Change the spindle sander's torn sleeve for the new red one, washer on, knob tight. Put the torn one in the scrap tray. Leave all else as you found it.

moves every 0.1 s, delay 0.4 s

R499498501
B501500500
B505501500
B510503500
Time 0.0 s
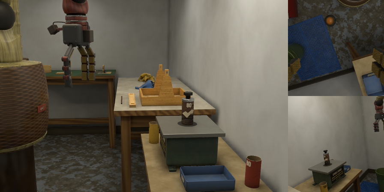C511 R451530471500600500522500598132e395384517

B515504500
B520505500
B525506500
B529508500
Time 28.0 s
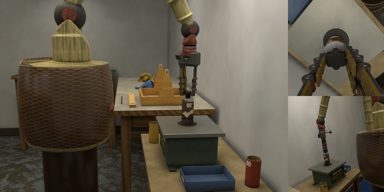C511 R553556577501600499416501555037e494399567

R500496498500441501500
R500496498500441500500
R500496498500441500500
R500495498500441500500
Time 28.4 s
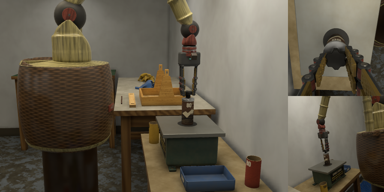C511 R553556577501600500403501475037e494399567

R500495498500445500500
R500495499500465500500
R500495499500486500500
hold
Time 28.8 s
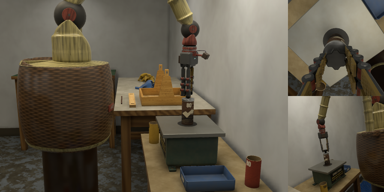C511 R553556577500600500454500411037e494399566

hold
R500497499500501500513
hold
hold
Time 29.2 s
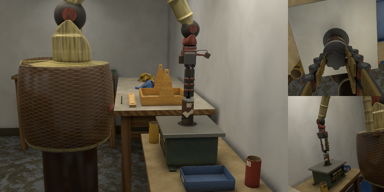C511 R553556577500600500494500400037e494399567

R500498499500502500500
R499498499500512500500
R498499499500525500500
R498498499500541500500
R498498499500552500500
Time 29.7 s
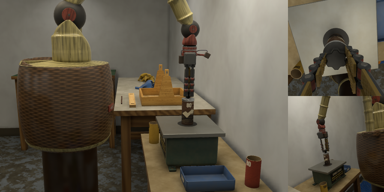C511 R553556577500600500494500400039e494400567

R498499499500557500500
R499499499500559500500
R499499499500559500500
R499498499499559500500
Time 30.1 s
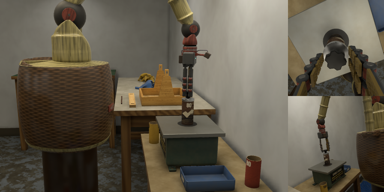C511 R553555576500600500462500408051e494399567

R498498499499558500500
R499498500500559500500
R498498500500559500500
R499498499500559500500
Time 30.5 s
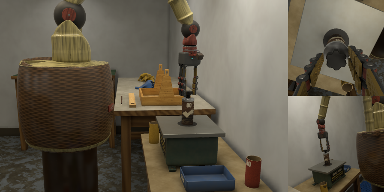C511 R553556576500600500406501466051e494400566

R499498499500558500500
R499498499500558500500
R498498499499559500500
R498498499499559500500
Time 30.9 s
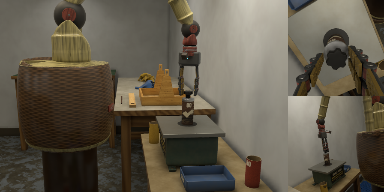C511 R553556577500600500412500547051e494400567

R498499499500559500500
R499499499500558500500
R499498499500558500500
R499498500500559500500
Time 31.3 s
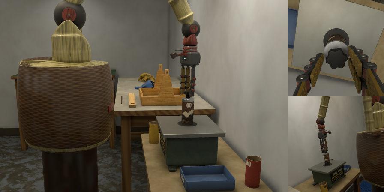C511 R553555576500600499475500597051e494400567

R498498499500559500500
R498498499499559500500
R499498499499558500500
R499498500500558499481
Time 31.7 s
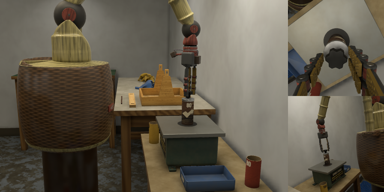C511 R553556576499600500555501583051e494400567

R499499499500559499500
R498498499500555500500
R498498499500535500500
R499498499500512500500
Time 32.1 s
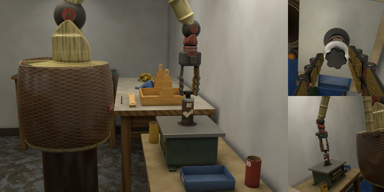C511 R553555576499600500599501515051e494400567

R499499499500490500500
R499498500500475500500
R499498499500459500500
R499498499500448500500
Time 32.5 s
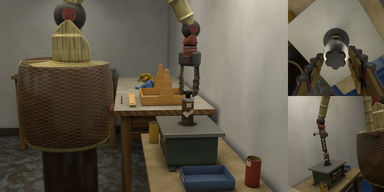C511 R553555576500600501585500447048e494400566

R499498499501442500492
R499498499501441500500
R499498499501441500500
R499498499501441500500
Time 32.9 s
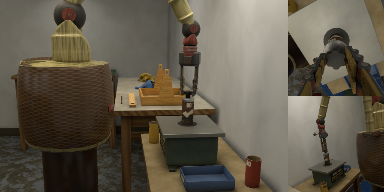C511 R553555576499600500597501475038e494400567

R499498499501441500500
R499497499501442500500
R499497499501442500500
R499497499501441501500
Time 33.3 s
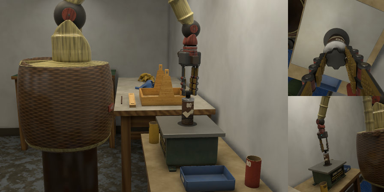C511 R553555576500600499584501554037e494400567

R499497498501441501500
R499497498501441501500
R499497498501441501500
R499497498501441501500
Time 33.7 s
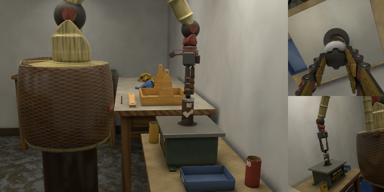C511 R553555577500600499517501599037e494400567

R499497498501441501500
R499497498501442501500
R499496498501442501500
R499496498500441501500
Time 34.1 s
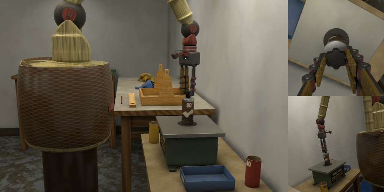C511 R553555577501600499438501578037e494399567

R500496498500441501500
R500496498500441501500
R499498498500442500500
R499498498500442499500
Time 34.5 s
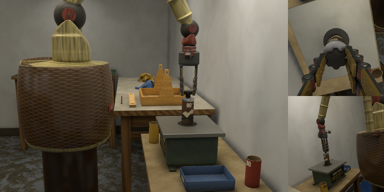C511 R553555577501600500400501506037e493399567

R499497498500441499500
R500497499500445500500
R500498499500464500500
R499498499
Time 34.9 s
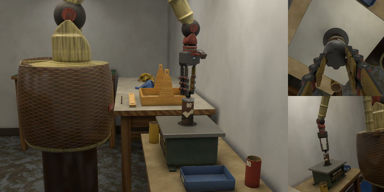C511 R553555577500600500428500430037e494399566

hold
hold
R498489500
R494480502
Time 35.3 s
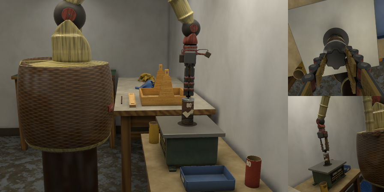C511 R553555577499600500492500400037e494399566

R482478512
R467485522
R458493530
R458501530
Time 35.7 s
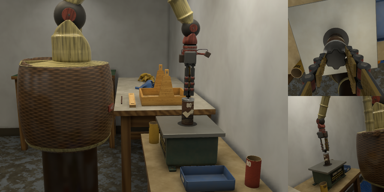C511 R553554577500600500494500400037e493398566

R468519522
R481538512
R492551504
R498553500
